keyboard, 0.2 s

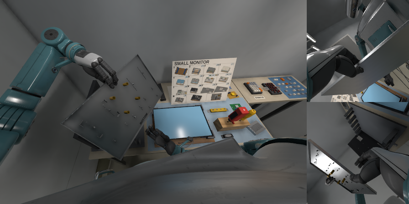R 0 479 182, -50 -81 29, -71 58 40, 34, tips 15 22 124, 21 71 126, 4 71 125. L -147 271 269, 54 80 -28, -71 61 36, 0, tips 15 -39 124, 21 -49 125, 3 -50 124. Base. Head -16 54. Camera 715, 0 81 58, 100 0 0

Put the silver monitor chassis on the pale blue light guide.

R> a5 r7 w2 L> d7 r5 s8 e2 l2
